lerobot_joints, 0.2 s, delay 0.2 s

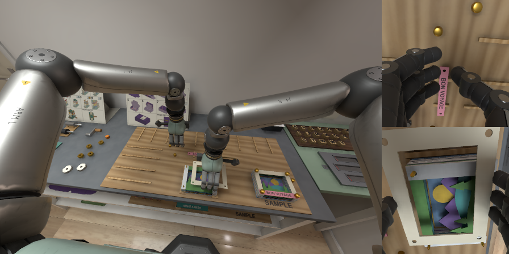R joints 107 17 -109 119 -70 9 11, 407 -39 78, -1 0 -100, -100 1 1, 106, tips 0 -66 145, 23 58 146, 0 58 146, -23 58 146. L joints 111 23 -114 97 -72 18 -18, 542 116 113, -1 0 -100, 100 -1 -1, 10, tips 0 15 145, 23 -13 146, 0 -13 146, -23 -13 147. Torso joints 671. Base. Camera 138 10 603, 72 8 -69, 11 -99 0
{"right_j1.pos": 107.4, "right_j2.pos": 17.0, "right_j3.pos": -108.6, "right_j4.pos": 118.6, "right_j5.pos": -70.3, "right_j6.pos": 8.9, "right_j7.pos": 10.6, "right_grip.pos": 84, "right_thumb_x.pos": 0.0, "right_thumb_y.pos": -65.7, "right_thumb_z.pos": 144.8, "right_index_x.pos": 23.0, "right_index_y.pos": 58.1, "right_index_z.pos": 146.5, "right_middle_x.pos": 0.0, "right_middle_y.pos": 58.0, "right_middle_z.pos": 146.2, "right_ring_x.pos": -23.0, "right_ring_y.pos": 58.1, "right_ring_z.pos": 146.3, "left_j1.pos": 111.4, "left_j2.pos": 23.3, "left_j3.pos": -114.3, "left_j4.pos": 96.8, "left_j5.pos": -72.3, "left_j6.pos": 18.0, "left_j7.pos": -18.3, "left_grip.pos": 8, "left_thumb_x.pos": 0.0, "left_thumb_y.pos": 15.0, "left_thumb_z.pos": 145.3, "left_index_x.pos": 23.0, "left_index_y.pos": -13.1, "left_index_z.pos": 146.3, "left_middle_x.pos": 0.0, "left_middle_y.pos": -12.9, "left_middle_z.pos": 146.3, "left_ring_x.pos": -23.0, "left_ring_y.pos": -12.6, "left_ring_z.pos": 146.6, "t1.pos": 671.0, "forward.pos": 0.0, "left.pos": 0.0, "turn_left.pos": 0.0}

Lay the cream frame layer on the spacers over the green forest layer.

{"right_j1.pos": 106.8, "right_j2.pos": 15.0, "right_j3.pos": -108.2, "right_j4.pos": 117.9, "right_j5.pos": -70.3, "right_j6.pos": 8.7, "right_j7.pos": 12.0, "right_grip.pos": 72, "right_thumb_x.pos": 0.0, "right_thumb_y.pos": -56.9, "right_thumb_z.pos": 146.5, "right_index_x.pos": 23.0, "right_index_y.pos": 54.1, "right_index_z.pos": 146.9, "right_middle_x.pos": 0.0, "right_middle_y.pos": 54.4, "right_middle_z.pos": 147.4, "right_ring_x.pos": -23.0, "right_ring_y.pos": 54.0, "right_ring_z.pos": 146.7, "left_j1.pos": 111.4, "left_j2.pos": 23.3, "left_j3.pos": -114.3, "left_j4.pos": 96.8, "left_j5.pos": -72.3, "left_j6.pos": 18.0, "left_j7.pos": -18.3, "left_grip.pos": 8, "left_thumb_x.pos": 0.0, "left_thumb_y.pos": 15.2, "left_thumb_z.pos": 144.9, "left_index_x.pos": 23.0, "left_index_y.pos": -13.4, "left_index_z.pos": 146.2, "left_middle_x.pos": 0.0, "left_middle_y.pos": -12.8, "left_middle_z.pos": 146.4, "left_ring_x.pos": -23.0, "left_ring_y.pos": -12.9, "left_ring_z.pos": 146.3, "t1.pos": 671.0, "forward.pos": 0.1, "left.pos": 0.0, "turn_left.pos": 0.0}
